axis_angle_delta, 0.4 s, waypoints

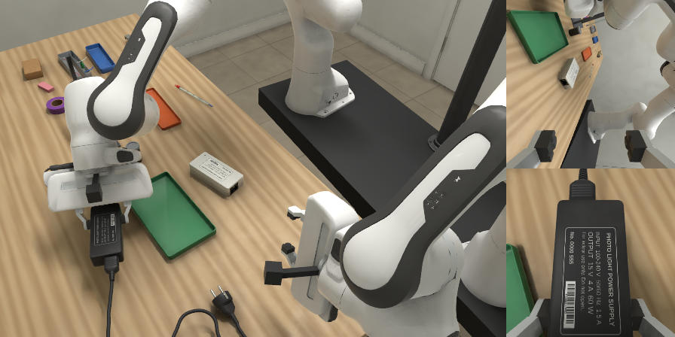R 755 -83 74, 20 64 -74, 96 -26 3, 57. L 492 192 189, 13 -97 -21, -25 -23 94, 60. Camera 767 544 795, -34 -61 -72, -87 49 1

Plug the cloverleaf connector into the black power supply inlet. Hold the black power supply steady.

right position: 1.0 -0.3 -5.0; rotation: -0.17 0.73 -0.66 2.3; gripper: 4.7
left position: 0.0 0.0 0.0
